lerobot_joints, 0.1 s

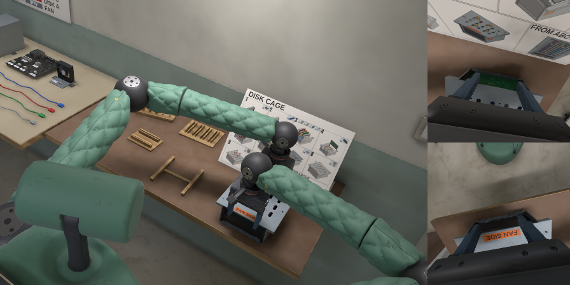R joints 108 45 -99 126 -77 86 -103, 590 -114 82, -2 0 -100, -5 100 0, 80. L joints 104 16 -98 89 102 -86 -105, 793 -105 82, 2 1 -100, 5 -100 0, 80. Torso joints 505. Base. Camera -243 -410 1034, 70 37 -61, 55 -82 13
{"right_j1.pos": 108.0, "right_j2.pos": 44.7, "right_j3.pos": -98.9, "right_j4.pos": 126.4, "right_j5.pos": -77.1, "right_j6.pos": 85.8, "right_j7.pos": -102.6, "right_grip.pos": 73, "left_j1.pos": 103.8, "left_j2.pos": 16.1, "left_j3.pos": -98.3, "left_j4.pos": 89.1, "left_j5.pos": 101.7, "left_j6.pos": -85.6, "left_j7.pos": -105.5, "left_grip.pos": 72, "t1.pos": 505.0, "forward.pos": 0.0, "left.pos": 0.0, "turn_left.pos": 0.0}

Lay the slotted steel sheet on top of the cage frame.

{"right_j1.pos": 108.0, "right_j2.pos": 45.0, "right_j3.pos": -98.8, "right_j4.pos": 127.0, "right_j5.pos": -77.7, "right_j6.pos": 85.6, "right_j7.pos": -102.0, "right_grip.pos": 73, "left_j1.pos": 103.4, "left_j2.pos": 16.0, "left_j3.pos": -98.0, "left_j4.pos": 88.6, "left_j5.pos": 102.2, "left_j6.pos": -86.0, "left_j7.pos": -106.1, "left_grip.pos": 72, "t1.pos": 504.7, "forward.pos": 0.0, "left.pos": 0.0, "turn_left.pos": 0.0}
